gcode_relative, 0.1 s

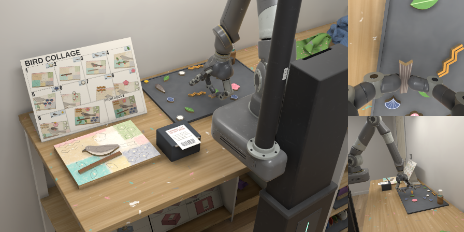R 462 -128 59, 10 0 -100, 99 8 10, 9, tips 0 -19 158, 30 107 171, 0 13 160, -30 108 170. Base. Camera -720 960 1136, 64 -48 -60, -58 -81 3

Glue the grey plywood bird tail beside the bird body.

G91 G1 X2.7 Y20.0 Z0.3 A0.2 B0.0 C7.1 S0.0
